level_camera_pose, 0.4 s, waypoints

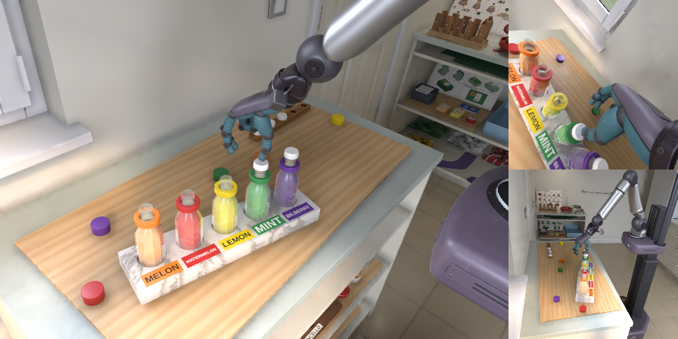R 17 456 665, 1 100 -1, -90 2 43, 49, tips 15 14 124, 23 78 126, 6 78 125, -10 40 66, -21 39 59. Base. Camera 1491, 4 60 80, 100 -7 0
R504614416501600499410502543049t500500500i500500500m500500500r500500500l500500500 B500500500

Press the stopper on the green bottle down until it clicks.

R507608424500600500411500546046t501502501m500501500l501500500
